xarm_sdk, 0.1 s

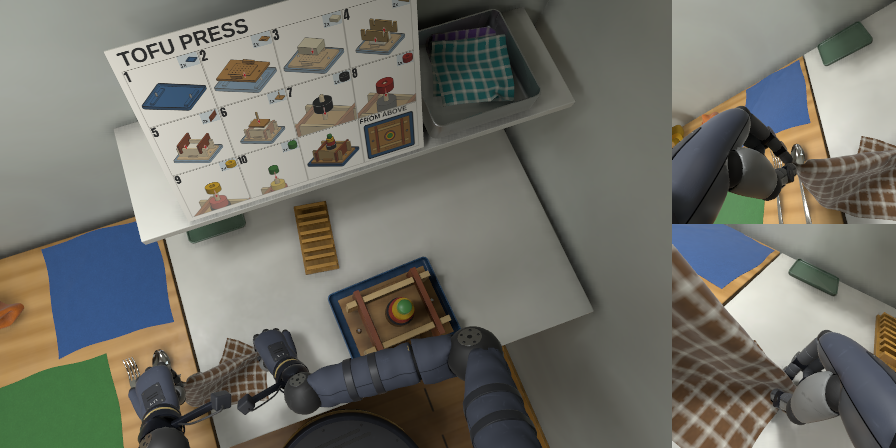R 465 44 19, 4 30 -95, 100 -3 3, 0, tips 16 39 123, 16 54 125, 7 44 66, -10 42 59, -21 41 53. L 457 186 181, 0 -1 -100, -98 -21 0, 0, tips 15 -41 123, 16 -55 124, 7 -45 63, -10 -43 56, -22 -42 51. Base. Camera 350 -78 1180, 27 -12 -96, -38 -92 1
right.set_servo_cartesian([465.3, 43.7, 19.3, 178.2, -17.4, 88.7])
right.set_gripper_position(0)
right.move_thumb(15.5, 39.1, 123.4)
right.move_index(16.4, 54.1, 124.5)
right.move_middle(6.7, 44.1, 65.8)
right.move_ring(-9.6, 41.8, 58.9)
right.move_little(-21.3, 41.0, 53.0)
left.set_servo_cartesian([457.4, 185.8, 181.4, 179.9, -0.7, -78.0])
left.set_gripper_position(0)
left.move_thumb(15.3, -40.9, 122.7)
left.move_index(16.3, -55.3, 123.9)
left.move_middle(6.7, -45.2, 62.6)
left.move_ring(-10.1, -42.6, 55.6)
left.move_little(-22.0, -41.9, 50.6)
base.move(0.0, 0.0, 0.0)

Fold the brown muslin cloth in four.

right.set_servo_cartesian([464.0, 32.3, 20.2, 178.2, -16.8, 88.5])
right.move_thumb(15.5, 42.0, 122.5)
right.move_index(16.4, 51.2, 123.5)
right.move_middle(6.7, 44.1, 65.6)
right.move_ring(-9.8, 41.3, 58.7)
right.move_little(-21.0, 41.1, 52.9)
left.set_servo_cartesian([463.5, 179.0, 177.3, 180.0, -1.4, -79.5])
left.move_thumb(16.7, -48.0, 119.6)
left.move_index(17.5, -47.3, 120.9)
left.move_middle(6.6, -44.4, 63.1)
left.move_ring(-10.3, -42.8, 55.3)
left.move_little(-21.6, -41.9, 50.6)
